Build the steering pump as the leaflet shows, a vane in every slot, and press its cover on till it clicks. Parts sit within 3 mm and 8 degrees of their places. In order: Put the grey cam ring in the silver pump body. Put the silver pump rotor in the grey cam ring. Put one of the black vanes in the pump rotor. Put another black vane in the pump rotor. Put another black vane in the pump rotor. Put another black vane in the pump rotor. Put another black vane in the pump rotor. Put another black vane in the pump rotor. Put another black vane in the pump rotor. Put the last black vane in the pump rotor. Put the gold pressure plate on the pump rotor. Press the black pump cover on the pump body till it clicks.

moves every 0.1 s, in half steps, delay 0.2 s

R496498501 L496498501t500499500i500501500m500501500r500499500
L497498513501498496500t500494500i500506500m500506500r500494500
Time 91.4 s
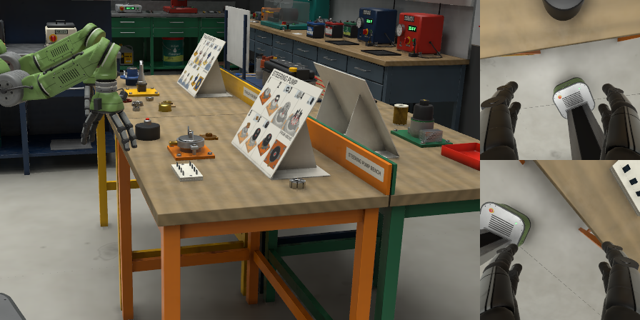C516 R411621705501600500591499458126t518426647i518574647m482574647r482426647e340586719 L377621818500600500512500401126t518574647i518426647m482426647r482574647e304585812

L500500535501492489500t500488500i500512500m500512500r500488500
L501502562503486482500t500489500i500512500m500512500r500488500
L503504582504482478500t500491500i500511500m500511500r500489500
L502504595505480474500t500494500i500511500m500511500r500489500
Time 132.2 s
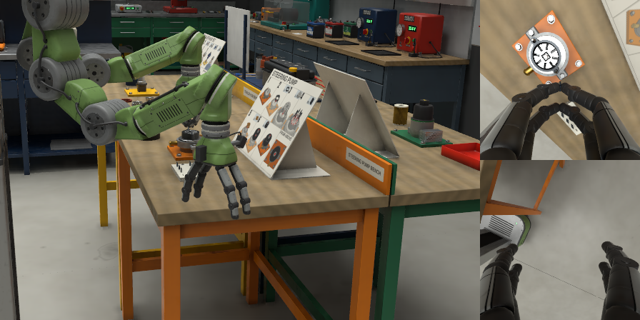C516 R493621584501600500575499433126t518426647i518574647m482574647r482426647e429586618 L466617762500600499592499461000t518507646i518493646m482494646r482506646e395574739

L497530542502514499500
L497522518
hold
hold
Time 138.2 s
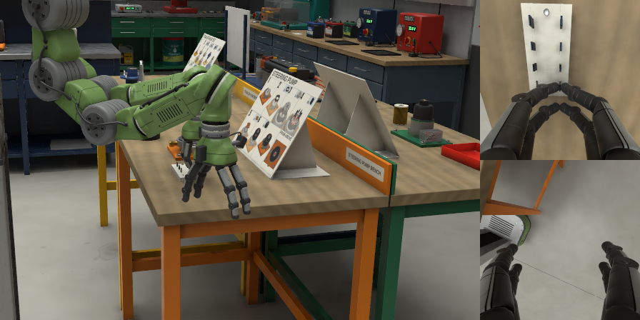C516 R493621584501600500575500433126t518426647i518574647m482574647r482426647e429586618 L476636703500600500596500527000t518508647i518492647m482493647r482507647e402587721

L481422559500532500500
L476442584500534500500
L473468603500536500500
L473488611500536500500
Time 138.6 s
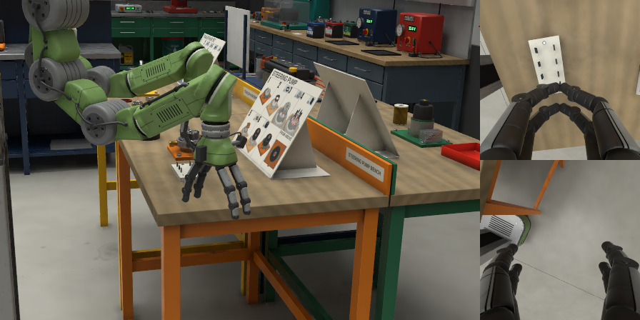C516 R493621584501600500575500433126t518426647i518574647m482574647r482426647e429586618 L474622711501600500600499509000t518507646i518492646m482494646r482506645e401582723

L472498614501536502500
L472500614502534501500
L472500614502534499500
L473502611502534499500
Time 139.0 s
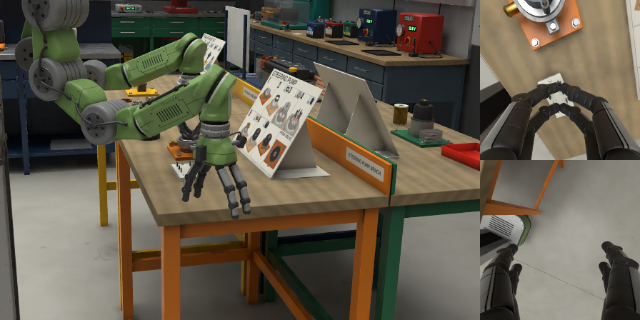C516 R493621584501600500575500433126t518426647i518574647m482574647r482426647e429586618 L468619736501600499598499481000t518507646i518493646m482494646r482506645e393578731

L474502605500534500500
L476506598502530499500
L482510576502524499500
L487514549502516499500
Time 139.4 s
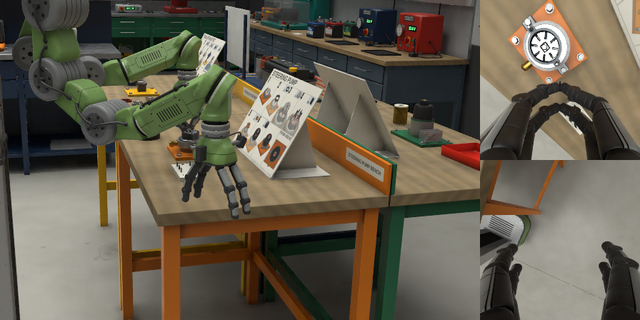C516 R493621584501600500575500433126t518426647i518574647m482574647r482426647e429586618 L463620757501600498591498459000t518507646i518493646m482494646r482506645e391576737

L493510525
hold
hold
hold
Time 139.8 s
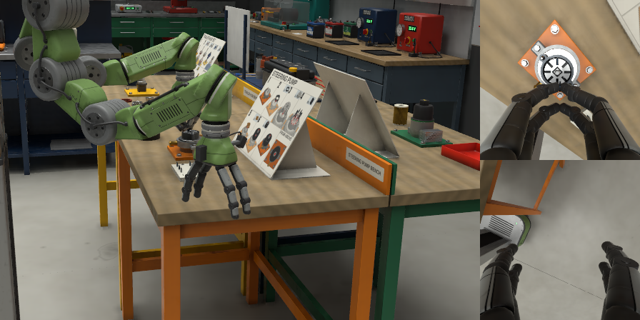C516 R493621584501600500575499433126t518426647i518574647m482574647r482426647e429586618 L462622764501600499588498452000t518507646i518493647m482494646r482506645e391577738

hold
L495502504502500501500
L492504508
L491506507
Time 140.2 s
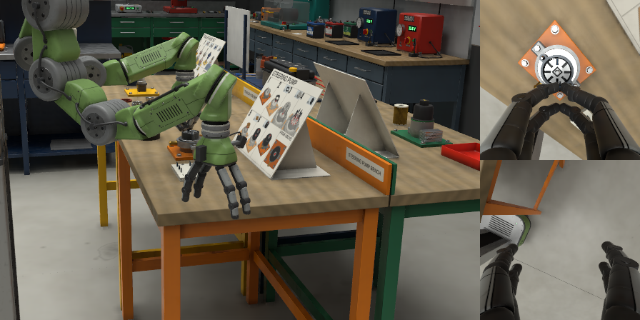C516 R493621584501600500575499433126t518426647i518574647m482574647r482426647e429586618 L462622764501600499588499452000t518507646i518493647m482494646r482506645e391577738

L495508504
L498510501
L498510501
L498506501
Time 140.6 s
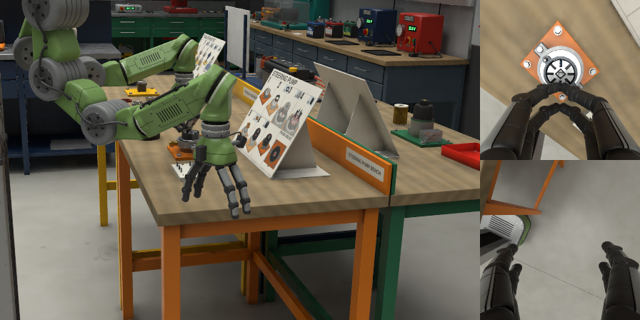C516 R493621584501600500575499433126t518426647i518574647m482574647r482426647e429586618 L461623765500600500588500452000t518507646i518493647m482494646r482506645e390577738

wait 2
Lt500495498i500507497m500505498r500496498
Lt500498499i500502499m500502499r500498499
Lt500501500i500499500m500499500r500501500
Lt500502500i500499500m500498500r500501500
Lt500502500i500498500m500498500r500502500
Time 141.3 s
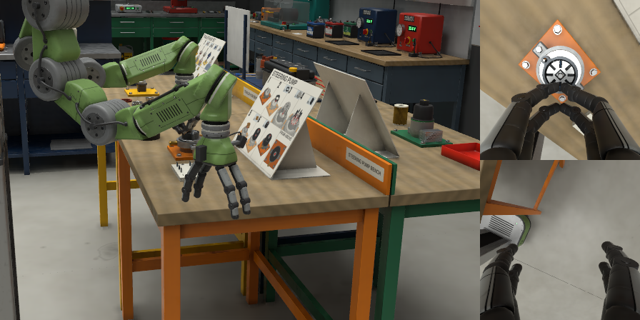C516 R493621584501600500575499433126t518426647i518574647m482574647r482426647e429586618 L461625765500600500588500452001t518508647i518491647m482493646r482507646e390578738

Lt500502500i500498500m500498500r500502500
Lt500503500i500497500m500498500r500502500
Lt500503500m500497500r500503500
Lm500497501r500503501
hold
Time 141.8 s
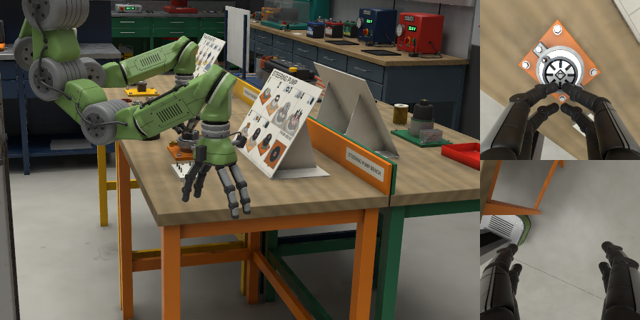C516 R493621584501600500575499433126t518426647i518574647m482574647r482426647e429586618 L461625765500600500588500452006t518511647i518489647m482491646r482509646e390578738

L498496499
L499484490500496500500m500499500
L499474475500490500500
L501474446500480500500
L501486416498472501500
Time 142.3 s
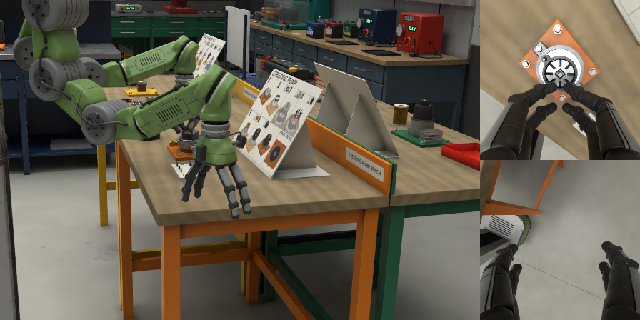C516 R493621584501600500575499433126t518426647i518574647m482574647r482426647e429586618 L461624764500600500588500453008t518512647i518488647m482488647r482512647e390577738

L503492399498468501500
L503498393498466501500
L502498391500464500500
L502500391498464501500
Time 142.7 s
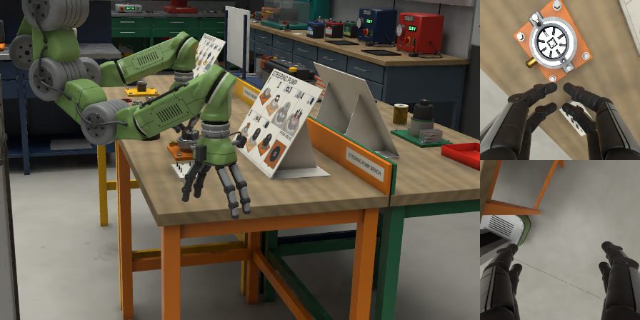C516 R493621584501600500575499433126t518426647i518574647m482574647r482426647e429586618 L462620749500600500595500469009t518512647i518488647m482488646r482512647e389578734

L505500393498464501500e508502477
L505506395498464501500e510500476
L505526401498464501500
L503550414498464499500
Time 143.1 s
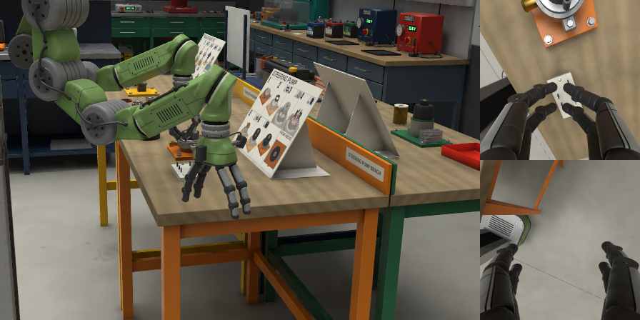C516 R493621584501600500575500433126t518426647i518574647m482574647r482426647e429585618 L463620724500600501600500498008t518512647i518488647m482488646r482512647e389579728

L502568441498466499500
L503576466498470499500
L501570487498480499500
L499552498498490499500
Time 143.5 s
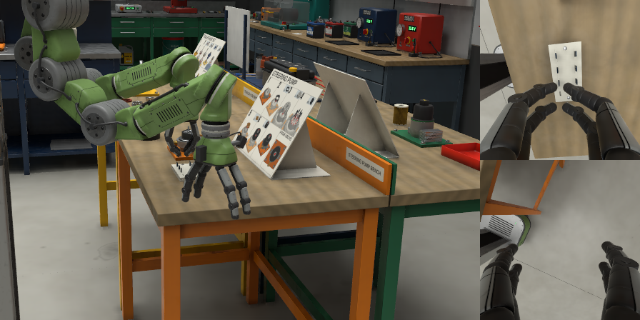C516 R493621584501600500575499433126t518426647i518574647m482574647r482426647e429586618 L464631708499600501597500522009t518512647i518488647m482488646r482512647e391587724

L499528502
hold
hold
hold
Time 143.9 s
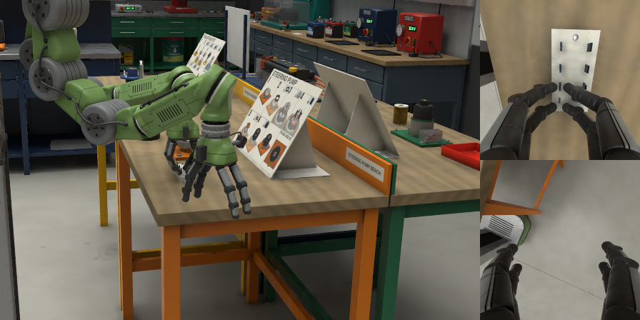C516 R493621584501600500575499433126t518426647i518574647m482574647r482426647e429586618 L464640707500600500596501529009t518512647i518488647m482488646r482512647e390590724

Lt500495500i500506500m500505500r500495500
hold
Lt500495500i500506500r500495500
Lt500495500i500505500m500505500r500495500
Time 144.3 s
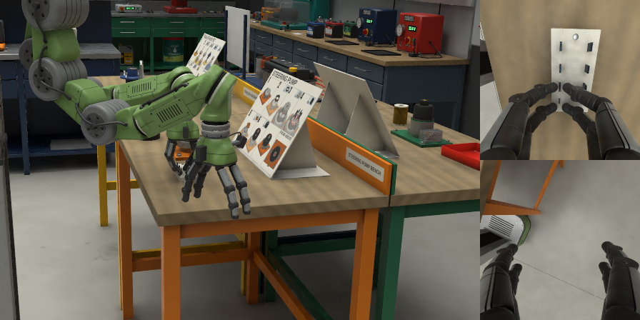C516 R493621584501600500575500433126t518426647i518574647m482574647r482426647e429586618 L464640707500600500596500529004t518510647i518490647m482489647r482510647e390591724

L499488502500498500500t500498499i500504498m500502499r500497499
L499468502500496500500t500495497i500509495m500507496r500493496
L498440507500490500500t500495497i500510495m500507496r500492496
L500418515500480500500t500493497i500510496m500508497r500492496
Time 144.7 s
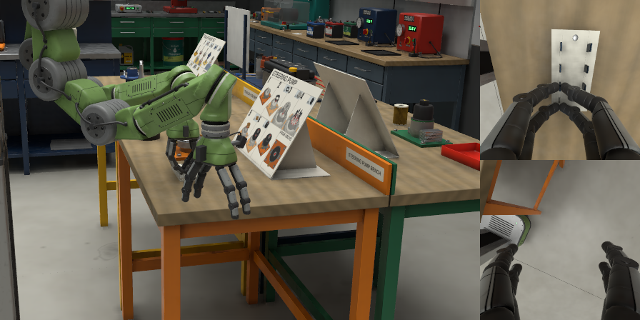C516 R493621584501600500575499433126t518426647i518574647m482574647r482426647e429586618 L465639707500600500595500530000t518508647i518492647m482493647r482506647e390590724

L501412533500474500500
L501416556498472501500
L500436579499470502500
L501460598501470502500
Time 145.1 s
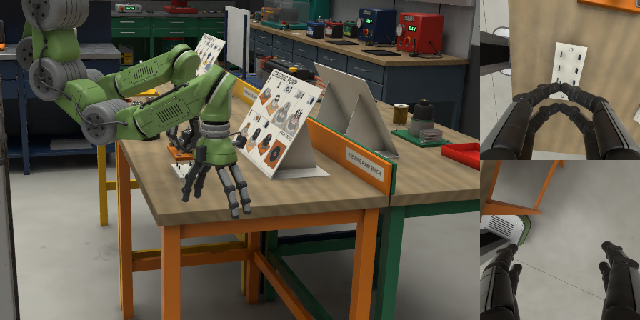C516 R493621584501600500575500433126t518426647i518574647m482574647r482426647e429586618 L465621713501600499589500545000t518507647i518493647m482494646r482506646e392582726

L499482608501470502500
L499496613500470500500
L501498612500470500500
L500500610502470499500
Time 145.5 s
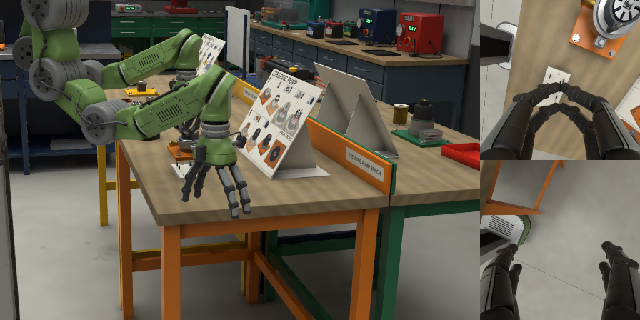C516 R493621584501600500575500433126t518426647i518574647m482574647r482426647e429586618 L466616734500600498578501563000t518507647i518493647m482494646r482506646e393579731

L498500611502470499500
L498502611502470499500
L499506606500472500500
L499512598500474500500
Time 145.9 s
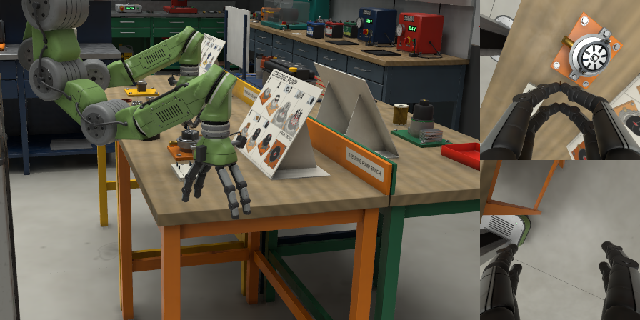C516 R493621584501600500575500433126t518426647i518574647m482574647r482426647e429586618 L466616757500600498562501578000t518507647i518493647m482494646r482506646e396578738

L499520577502478499500
L498528551502484499500
L498526523502490499500
L498512509
